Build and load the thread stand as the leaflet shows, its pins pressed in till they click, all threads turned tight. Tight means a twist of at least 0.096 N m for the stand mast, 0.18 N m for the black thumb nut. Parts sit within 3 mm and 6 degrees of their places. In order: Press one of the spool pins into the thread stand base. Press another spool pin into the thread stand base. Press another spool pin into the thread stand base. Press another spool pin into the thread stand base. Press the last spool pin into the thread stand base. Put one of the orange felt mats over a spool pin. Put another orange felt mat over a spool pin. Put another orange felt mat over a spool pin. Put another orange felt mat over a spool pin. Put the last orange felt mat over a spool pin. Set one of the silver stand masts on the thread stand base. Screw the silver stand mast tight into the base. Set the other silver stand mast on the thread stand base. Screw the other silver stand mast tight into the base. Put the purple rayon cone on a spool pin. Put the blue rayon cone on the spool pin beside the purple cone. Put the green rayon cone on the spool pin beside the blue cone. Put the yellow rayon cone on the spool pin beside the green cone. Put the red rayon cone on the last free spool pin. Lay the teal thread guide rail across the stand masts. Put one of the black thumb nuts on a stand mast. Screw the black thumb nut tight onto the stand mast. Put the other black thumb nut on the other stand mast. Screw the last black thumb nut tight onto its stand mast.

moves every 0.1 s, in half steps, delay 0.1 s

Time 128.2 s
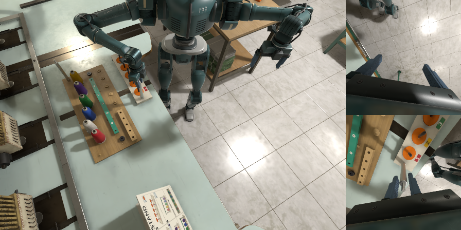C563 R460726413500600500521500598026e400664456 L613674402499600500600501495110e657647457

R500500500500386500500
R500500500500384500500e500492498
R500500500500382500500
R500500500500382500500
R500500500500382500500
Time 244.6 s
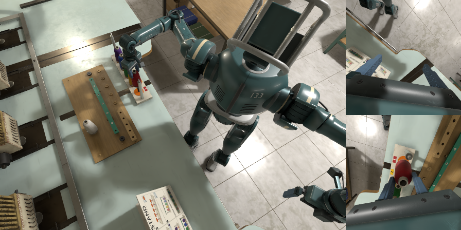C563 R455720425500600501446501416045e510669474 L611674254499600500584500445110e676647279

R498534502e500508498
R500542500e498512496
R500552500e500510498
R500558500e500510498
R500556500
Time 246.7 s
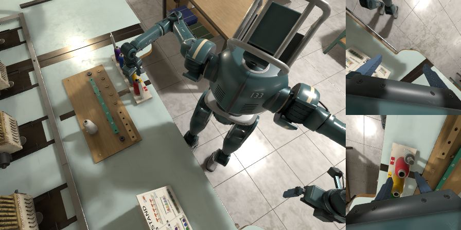C563 R451727424500600501443500418055e505671472 L611674254499600500584501445110e677647279

R406514461500526500500
R408536461500524500497
R414550465500522500500
R418560467500522500497e425494448
R418562467500522502500
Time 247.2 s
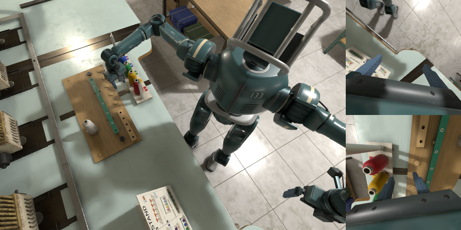C563 R430732415501600501428501430049e486669463 L611674254499600500584501445110e677647279

R418562465500522502497
R420562466500520502500
R424558470500518502500
R432550474500518502500
R449540479500514502500
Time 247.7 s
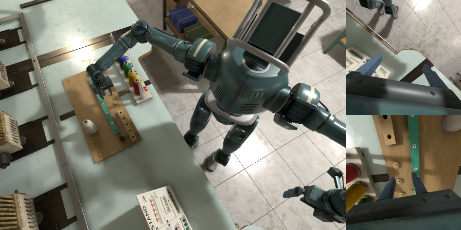C563 R408749406501600501416501446043e464663439 L611674254499600500584500445110e677647279

R465530486500510500500e471502448 Le500500498
R480518493
R492510498
hold
R500500500500500502500
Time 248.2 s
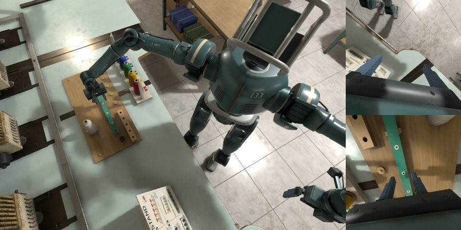C563 R401754403501600501413502451043e460663431 L611674254499600500584500445110e677647279

hold
hold
R500512502
R500524502
R500534502
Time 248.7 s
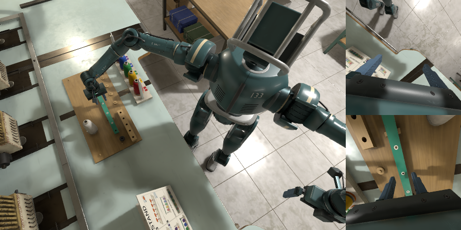C563 R401755403500600501413501452043e460663431 L611674254499600500584501445110e677647279

R500536500
R500534500
R500528500
R500516500
hold
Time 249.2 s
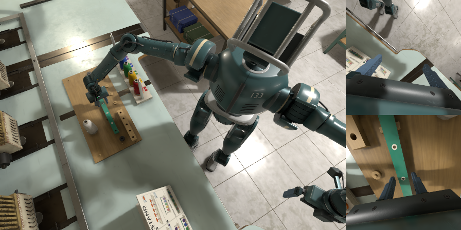C563 R401764404500600501413501451043e458666426 L611674254499600500584500445110e677647279

hold
R500500500500500502496
hold
R500500500500500500496
hold
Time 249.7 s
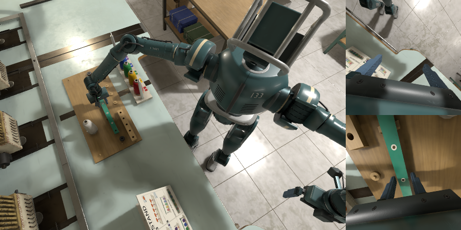C563 R401764404499600501413500451036e458666426 L611674254499600500584500445110e677647279

R500500500500500500496
hold
R500500500500500500496
hold
R500500500500500500496
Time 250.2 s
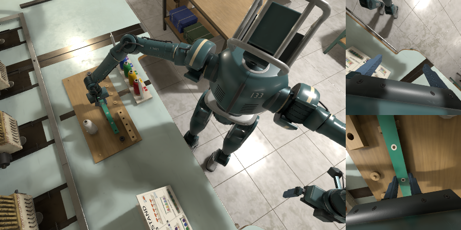C563 R401764404500600501413500451027e458666426 L611674254499600500584501445110e677647279

hold
R500500500500500500496
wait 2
R500492500
R500482500
R500472500
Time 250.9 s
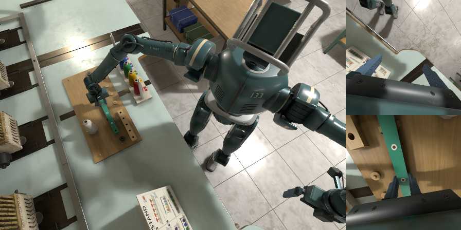C563 R401763404500600501413500451026e458665427 L611674254499600500584500445110e677647279

R500466500
R500468498
R500476500
R500488500
hold
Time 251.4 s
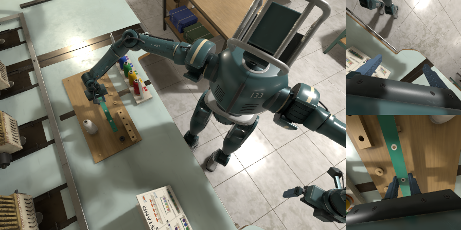C563 R401756403500600501413500451026e460664431 L611674254499600500584500445110e677647279

hold
hold
R507490510
R513478521
R524462537
R533450548
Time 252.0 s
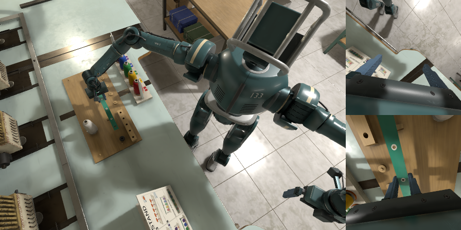C563 R404752408500600501413500451026e463663437 L611674254499600500584500445110e677647279

R541438560
R546432567
R548428571
R548428571e572506568
R548428571e569508558
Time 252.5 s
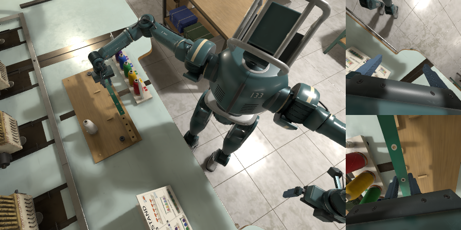C563 R415735425499600501413500452026e480663458 L611674254499600500584500445110e677647279

R548430571
R548428571
R548428573500502498500
R546430573e558492531
R546434571e558494527
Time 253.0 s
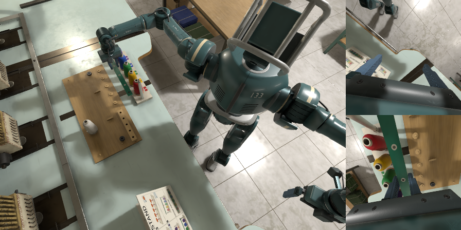C563 R427717443500600501412500452026e497662470 L611674254499600500584500445110e677647279

R546452569e555496523
R544474564e551494519
R533496548e537500512
R522504533
R509504516
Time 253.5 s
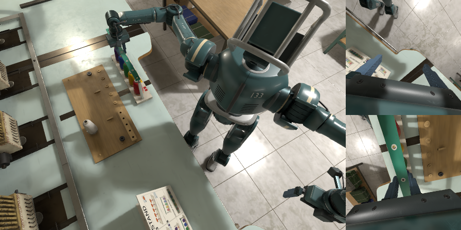C563 R437711458500600501412500452026e509662474 L611673254499600500584500445110e677647279

R504502506
hold
hold
R498508500
R498518500502500500500
R498520500
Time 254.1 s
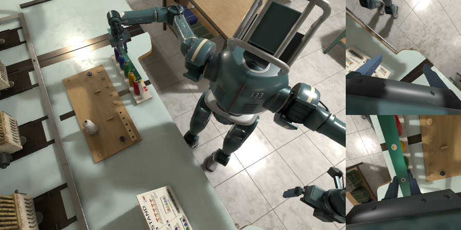C563 R437713459500600501412501452026e509662474 L611674254499600500584500445110e677647279

R500516500
R500512500
R500510500
R502506500
hold
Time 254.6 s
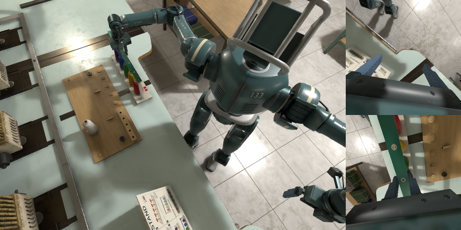C563 R437717459500600502412501452026e509663474 L611674254499600500584500445110e677647279

R500498500
hold
R500500500
R500508500
R500516500
R500514500
hold
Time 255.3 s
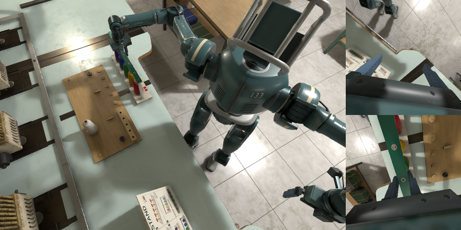C563 R437719459500600502412501452026e509663474 L611674254499600500584500445110e677647279

hold
hold
R500504500
R500508500e500508500
R500506500e500508500
hold
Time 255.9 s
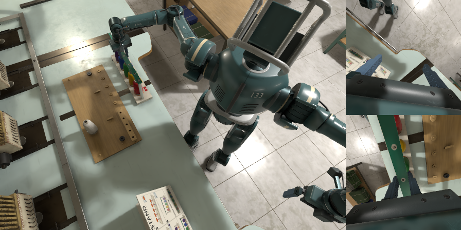C563 R437721459500600502412501452026e509664474 L611674254499600500584500445110e676648279

hold
hold
R500502500500500500513
hold
hold
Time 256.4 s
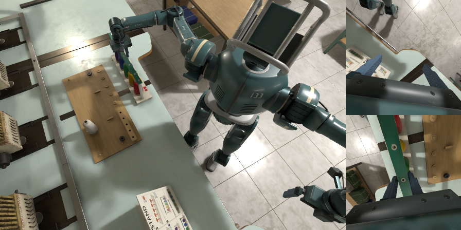C563 R437721459500600502412501452039e509664474 L611674254499600500584501445110e676648279

hold
R500498500
R500484498
R500468494500500500505
R501452478
R499448454e488490497
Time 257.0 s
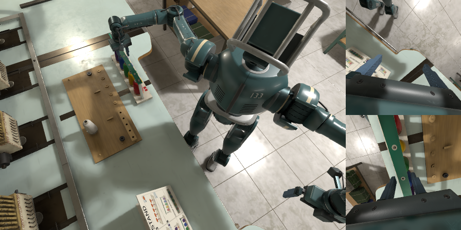C563 R437717458500600502412501453044e509662474 L611674254499600500584500445110e676648279

R500464424500496498500e471494492
R498486400e463500488
R498506390500496500500e453502483
R498516388500496500500e451502481
R498528390500496500500e447502477
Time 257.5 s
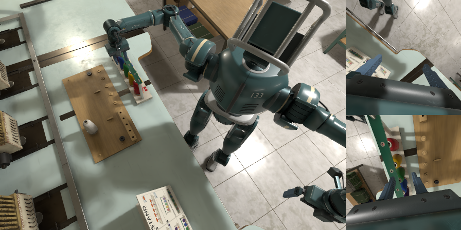C563 R437711435500600502413501450044e499662471 L611674254499600500584500445110e677647279

R498538392498496500500e442500471
R498546396498496500500e444504469
R498550400498496500500
R498554400500496500500
R498556402500496500500
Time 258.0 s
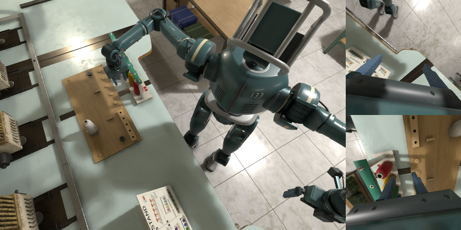C563 R436722408500600502415501447044e484662461 L611674254499600500584500445110e677647279

R498556400500496500500
R498554402498496500500
R498554402498496500500
R498554402498496500500
R498556400500496500500
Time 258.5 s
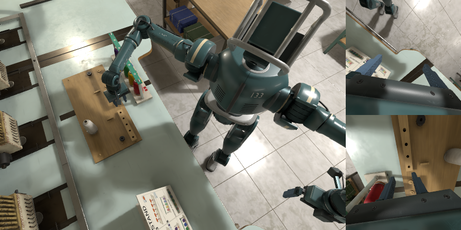C563 R436737383500600502417501444044e466661443 L611674254499600500584500445110e677647279

R498554400500496502500
R498554402500496502500
R499554404498496500500
R499548412498496500500e471514410
R498540426e479512419
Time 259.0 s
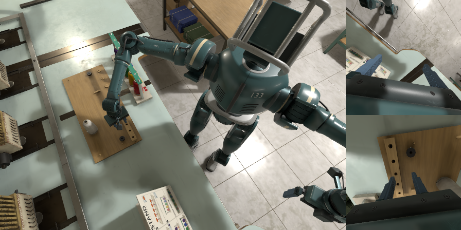C563 R436751357500600502419501441044e455665418 L611674254499600500584500445110e677647279

R497528444
R500520464
R499510482
hold
R500500502500498500500
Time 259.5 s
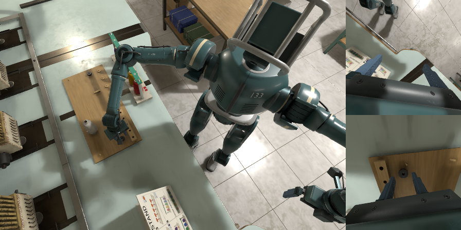C563 R435757347500600502420501440044e454667409 L611674254499600500584500445110e677647279

hold
hold
R500516500
R500532500498500500500
R500542502
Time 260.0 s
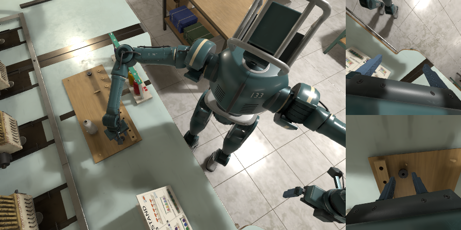C563 R436759347500600502420501440044e454668408 L611674254499600500584501445110e677647279

R500536500
R500522500
R500508500
hold
R500500500500500502496
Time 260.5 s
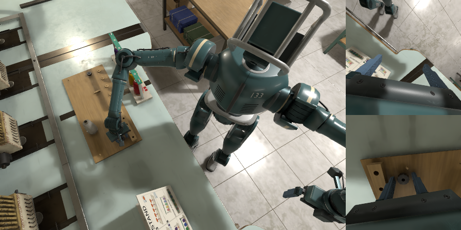C563 R436765347500600501420500440044e454670407 L611674254499600500584500445110e677647279

hold
R500500500500500500496
R500500500500500498496
R500500500500500500496
R500500500500500500496
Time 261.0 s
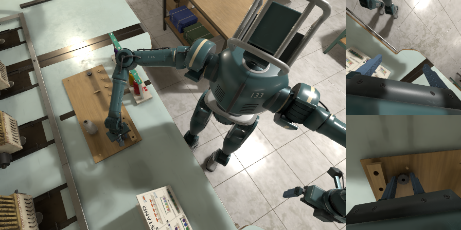C563 R435765347500600501420500440033e454670407 L611674254499600500584500445110e677647279

R500500500500500500496
R500500500500500500496
R500500500500500500496
hold
R500498500500500500496
R500486500
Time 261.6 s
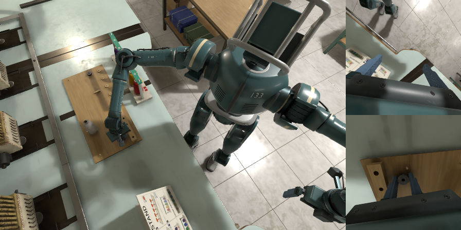C563 R436765347500600501420500440029e454670407 L611674254499600500584500445110e677647279

R500474500
R500468500
R500472500
R500484500
R500494500
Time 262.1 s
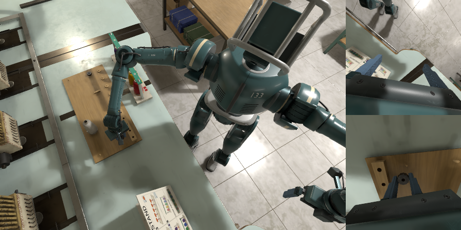C563 R435760347499600501420500440029e454668409 L611674254499600500584501445110e677647279

hold
hold
R505492510
R509480522500498500500
R514464539500494500500
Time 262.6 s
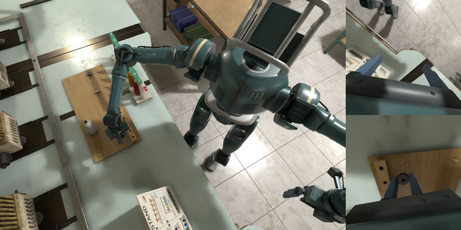C563 R436757349499600501421500439029e454667412 L611674254499600500584501445110e677647279

R519454553500492500500
R524442565500490500500
R528434573500490500500
R531430578502488500500
R533430578502488498500
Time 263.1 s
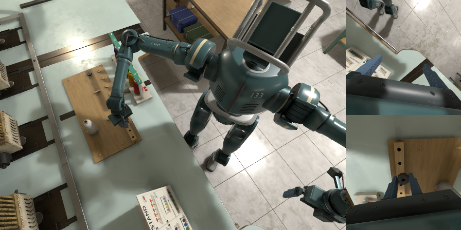C563 R443742366499600500426499433029e461662434 L611674254499600500584501445110e677647279

R530430576502488498500
R531432578502488498500e561502583
R531430578500488500500e567508580
R531430578500488500500e570514574
R530430576502490498500
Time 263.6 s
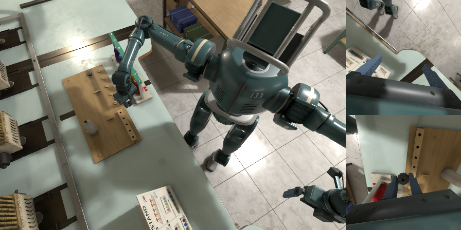C563 R451723386499600500434499425029e477663455 L611673254499600500584501445110e677647279

R530432576502490498500
R531432578502488498500
R531438578500488500500
R528462575500488500500e574496540
R526488567502490498500e572488538
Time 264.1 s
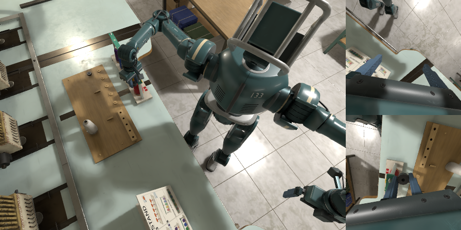C563 R458708404499600500441499420029e492665467 L611674254499600500584501445110e677647279

R519506551502492498500
R512512533
R505508516500498500500
R502504506
hold
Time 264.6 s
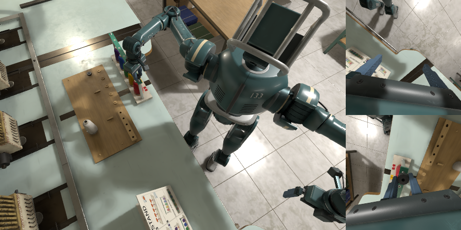C563 R461709413500600501445501417029e505663473 L611674254499600500584501445110e676648279

hold
R500510500
R500518500
R498520500
R500516500
R500514500
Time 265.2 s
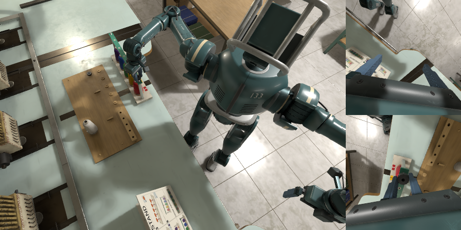C563 R461713413500600501445501417029e505663473 L611674254499600500584500445110e676648279

R500512500
R500508500
hold
R500500500
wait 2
R500506500
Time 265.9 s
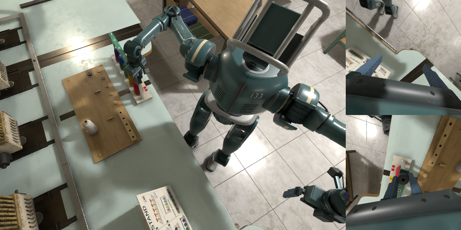C563 R461715413500600501445501417029e505663473 L611674254499600500584501445110e676648279

R500510500500506500500
R500510500500544500500e502506502
R500504500500586500500e502508502
R500504500500610500500
R500504500500616500500e502504502
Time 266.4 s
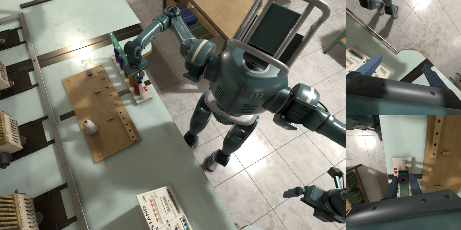C563 R461716413500600501412500453029e505664473 L611673254499600500584501445110e676647279

R500504500500616500500
R500504500500616500500e500506500
R500504500500616500500
R500504500500616500500e500510498
R498504500500616500500
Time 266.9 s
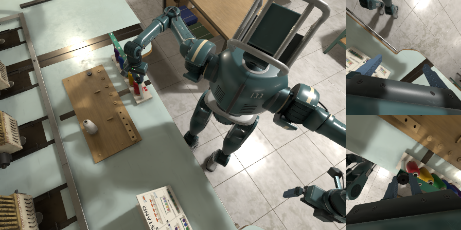C563 R461716413500600501414500550029e505665473 L611674254499600500584501445110e676647279

R498504500500616500500e500506500
R498504500500614500500
R498504500500614500500e500504500
R498504500500616500500e500504500
R498504500500616500500
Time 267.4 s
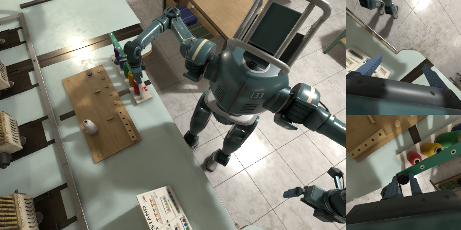C563 R461716413500600501498499600029e505666473 L611674254499600500584501445110e677648279

R498504500500614500500e500502500
R498504500500614500500e502506502
R498504500500614500500e502510500
R498504502500614500500
R498504502500616500500e502506500
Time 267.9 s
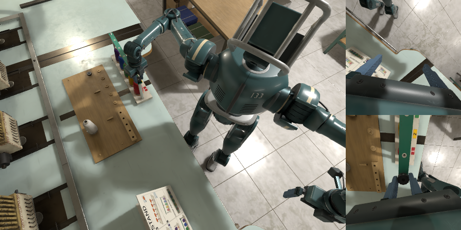C563 R461716413500600500584499555029e505666473 L611673254499600500584501445110e677647279

R498504502500616500500
R498504502500616500500e502508500
R498504502500608500500
R500504502500570500500
R500504502500528500500
